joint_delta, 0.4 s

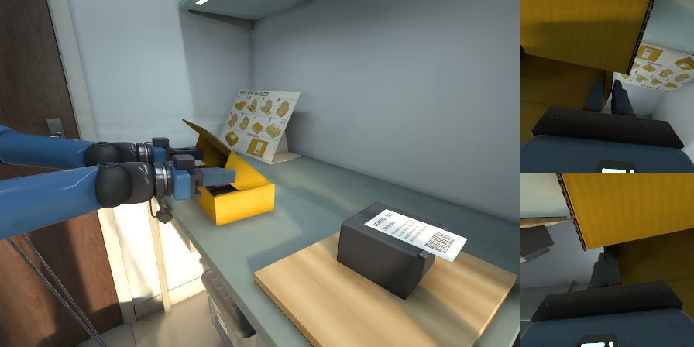R joints -30 -18 102 -90 -32 95, 506 -109 109, 100 -4 -9, 4 100 4, 2. L joints -32 -18 102 -90 -33 95, 502 96 109, 100 2 -9, -2 100 -4, 20. Torso joints 802. Base. Camera 299 -582 298, 49 80 -34, 86 -52 1

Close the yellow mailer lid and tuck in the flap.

R500501499500499501498 L471441662831420155514 B500500500
